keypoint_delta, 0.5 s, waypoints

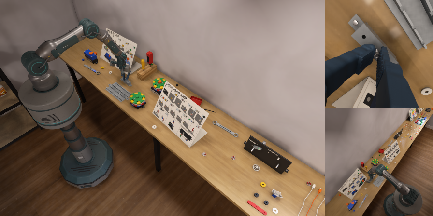R -352 1373 1502, 0 100 1, -98 0 19, 8. Base. Camera 2235, -1 77 64, 100 1 0

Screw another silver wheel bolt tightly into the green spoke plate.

R524421457490501498509500503
